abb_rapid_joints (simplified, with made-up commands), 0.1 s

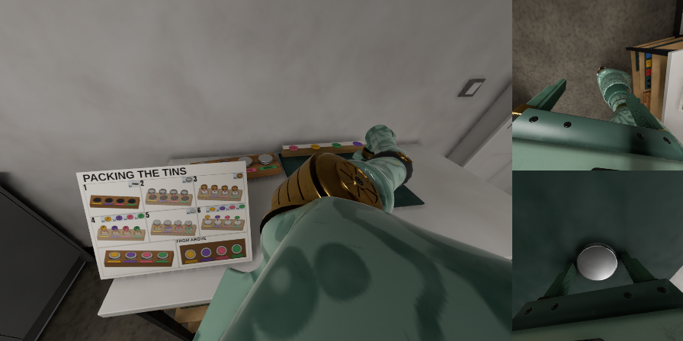R joints 125 131 -96 35 97 -101 58, -150 -777 23, 1 1 -100, -86 51 0, 84. L joints 163 60 -137 119 158 -109 82, 359 309 329, 0 0 -100, 0 -100 0, 110. Torso joints 368. Base. Head -70 39. Camera 85 -81 535, 27 -73 -63, -94 -34 0
T_ROB_R: MoveAbsJ [124.9,131.2,-96.0,34.6,97.3,-101.2,57.8], v10, fine, tool0;
T_ROB_R: g_MoveTo 84.1;
T_ROB_L: MoveAbsJ [162.9,59.5,-136.9,119.1,157.8,-109.5,81.6], v10, fine, tool0;
T_ROB_L: g_MoveTo 110.0;
Set_torso [367.5];
Set_base [0.0,0.0,0.0];
Set_head [-69.9,39.0];

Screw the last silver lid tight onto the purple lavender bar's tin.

T_ROB_R: MoveAbsJ [125.0,131.1,-96.1,34.3,97.3,-101.1,57.1], v20, fine, tool0;
T_ROB_R: g_MoveTo 44.1;
Set_head [-69.8,39.0];
